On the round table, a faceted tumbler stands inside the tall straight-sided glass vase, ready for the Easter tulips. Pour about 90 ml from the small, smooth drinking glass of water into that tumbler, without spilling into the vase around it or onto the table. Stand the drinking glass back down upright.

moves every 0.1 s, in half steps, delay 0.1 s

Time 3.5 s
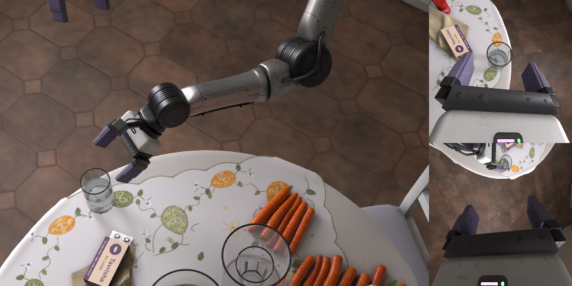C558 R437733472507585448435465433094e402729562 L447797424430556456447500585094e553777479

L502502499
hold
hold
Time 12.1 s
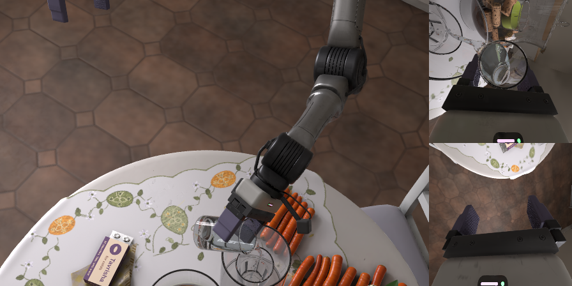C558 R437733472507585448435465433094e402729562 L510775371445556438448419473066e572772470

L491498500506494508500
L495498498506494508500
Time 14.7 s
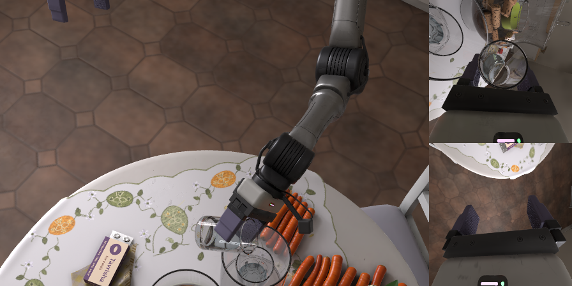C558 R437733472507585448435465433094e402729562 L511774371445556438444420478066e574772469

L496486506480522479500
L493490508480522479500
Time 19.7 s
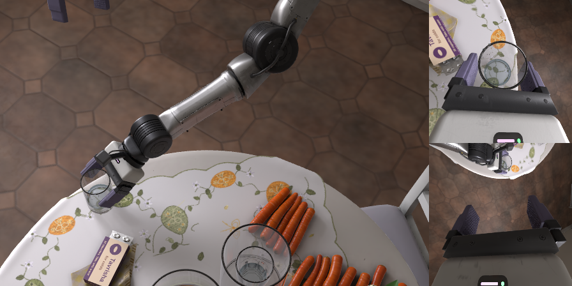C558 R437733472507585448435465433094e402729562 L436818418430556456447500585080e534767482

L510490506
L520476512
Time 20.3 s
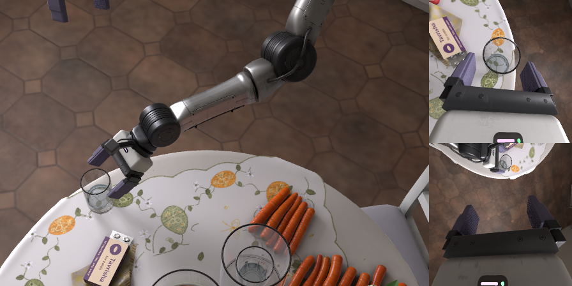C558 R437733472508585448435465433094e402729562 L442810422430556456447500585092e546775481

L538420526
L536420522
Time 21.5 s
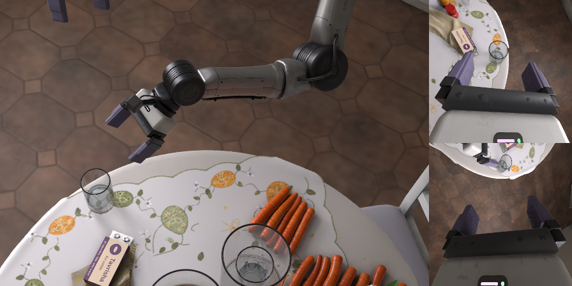C558 R437733472507585448435465433094e402729562 L455784429430556456447500585094e562778477

hold
hold
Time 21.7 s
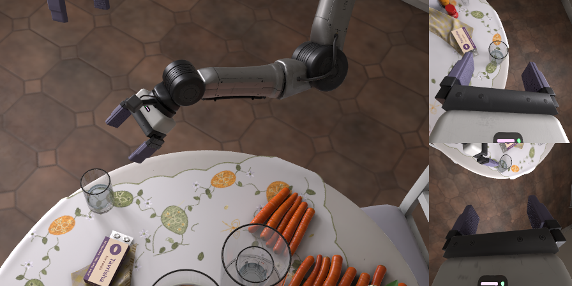C558 R437733472507585448435465433094e402729562 L455784429430556456447500585094e562778477

hold
hold
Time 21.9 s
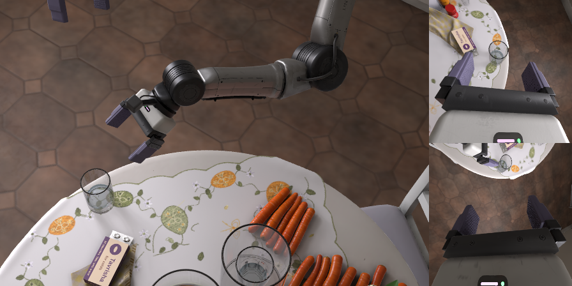C558 R437733472507585448435465433094e402729562 L455784429430556456447500585094e562778477

hold
hold
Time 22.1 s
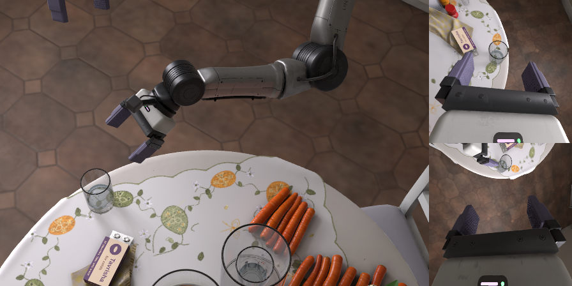C558 R437733472507585448435465433094e402729562 L455784429430556456447500585094e562778477

hold
hold
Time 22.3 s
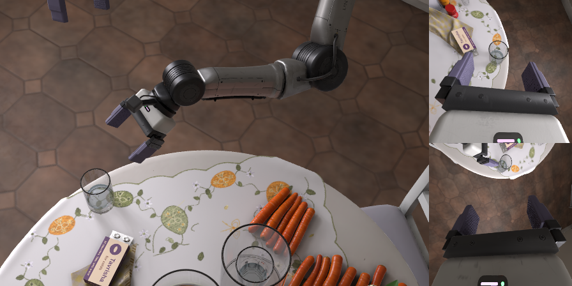C558 R437733472507585448435465433094e402729562 L455784429430556456447500585094e562778477

hold
hold
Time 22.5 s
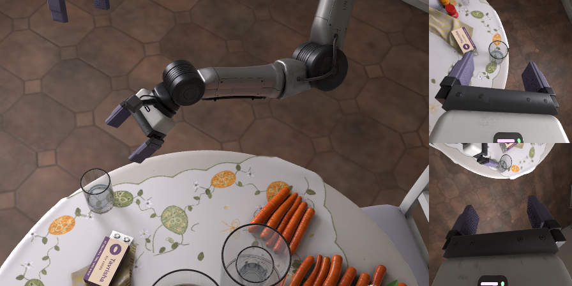C558 R437733472507585448435465433094e402729562 L455784429430556456447500585094e562778477

done
